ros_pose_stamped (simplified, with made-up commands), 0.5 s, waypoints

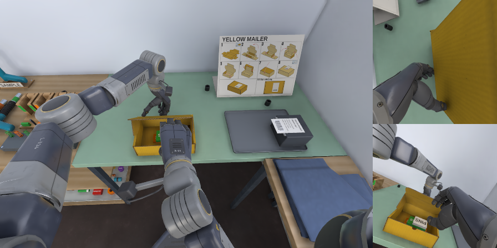R 384 48 992, 58 23 -78, 81 -5 59, 33, tips 15 23 125, 21 71 125, 4 71 126, -12 72 121, -27 73 109. L 600 115 855, -28 54 -79, -45 66 61, 84, tips 15 3 124, 21 -96 125, 4 -96 125, -12 -96 122, -27 -96 107. Base. Camera 109 -3 1400, 62 -3 -78, -4 -100 0
right_pose: {position: {x: 0.3836, y: 0.0484, z: 0.9918}, orientation: {x: 0.658, y: 0.677, z: 0.301, w: 0.138}}
right_gripper: {position: 0.0334}
right_thumb: {thumb_x: 0.0150, thumb_y: 0.0227, thumb_z: 0.1247}
right_index: {index_x: 0.0211, index_y: 0.0711, index_z: 0.1253}
right_middle: {middle_x: 0.0041, middle_y: 0.0712, middle_z: 0.1257}
right_ring: {ring_x: -0.0124, ring_y: 0.0718, ring_z: 0.1214}
right_little: {little_x: -0.0271, little_y: 0.0734, little_z: 0.1094}
left_pose: {position: {x: 0.5998, y: 0.1152, z: 0.8549}, orientation: {x: 0.269, y: -0.908, z: -0.315, w: 0.063}}
left_gripper: {position: 0.0842}
left_thumb: {thumb_x: 0.0149, thumb_y: 0.0029, thumb_z: 0.1242}
left_index: {index_x: 0.0214, index_y: -0.0961, index_z: 0.1249}
left_middle: {middle_x: 0.0044, middle_y: -0.0965, middle_z: 0.1251}
left_ring: {ring_x: -0.0124, ring_y: -0.0964, ring_z: 0.1218}
left_little: {little_x: -0.0274, little_y: -0.0959, little_z: 0.1066}
base: {forward: 0.0000, left: 0.0000, turn_left: 0.000}

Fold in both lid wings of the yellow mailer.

right_pose: {position: {x: 0.4254, y: 0.0882, z: 1.0075}, orientation: {x: 0.642, y: 0.695, z: 0.295, w: 0.133}}
right_gripper: {position: 0.0339}
right_thumb: {thumb_x: 0.0155, thumb_y: 0.0224, thumb_z: 0.1249}
right_index: {index_x: 0.0206, index_y: 0.0712, index_z: 0.1253}
right_middle: {middle_x: 0.0041, middle_y: 0.0714, middle_z: 0.1257}
right_ring: {ring_x: -0.0123, ring_y: 0.0712, ring_z: 0.1220}
right_little: {little_x: -0.0272, little_y: 0.0738, little_z: 0.1087}
left_pose: {position: {x: 0.6000, y: 0.1158, z: 0.8545}, orientation: {x: 0.269, y: -0.908, z: -0.314, w: 0.063}}
left_thumb: {thumb_x: 0.0150, thumb_y: 0.0030, thumb_z: 0.1244}
left_index: {index_x: 0.0215, index_y: -0.0966, index_z: 0.1257}
left_middle: {middle_x: 0.0045, middle_y: -0.0966, middle_z: 0.1251}
left_ring: {ring_x: -0.0124, ring_y: -0.0966, ring_z: 0.1217}
left_little: {little_x: -0.0274, little_y: -0.0965, little_z: 0.1061}
base: {forward: -0.0001, left: 0.0001, turn_left: 0.000}
